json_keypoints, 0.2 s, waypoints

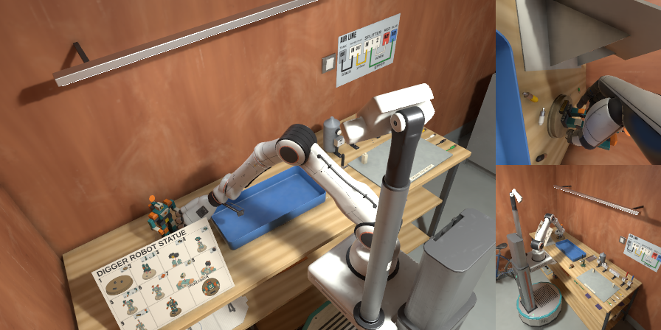R 689 405 94, 69 26 -68, -34 94 2, 38, tips 21 25 177, 21 108 178, 9 62 105, -14 57 94, -30 55 84. Base. Camera -346 647 1251, 66 -37 -65, -57 -81 -12
{"arm": {"points": [606.6, 373.6, 175.3, 698.8, 377.4, 93.4, 679.1, 432.0, 94.3], "thumb": [21.4, 25.3, 177.1], "index": [21.4, 107.6, 178.2], "middle": [9.0, 61.7, 105.2], "ring": [-14.0, 57.4, 93.6], "little": [-30.1, 55.5, 84.3]}, "base": [0.0, 0.0, 0.000]}

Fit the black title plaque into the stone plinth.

{"arm": {"points": [606.9, 334.9, 202.3, 699.2, 337.6, 120.4, 679.5, 392.2, 120.6], "thumb": [22.0, 25.3, 177.1], "index": [20.9, 107.3, 178.1], "middle": [8.7, 62.0, 105.1], "ring": [-14.1, 57.5, 93.1], "little": [-30.4, 55.4, 84.6]}, "base": [0.0, -0.3, 0.000]}
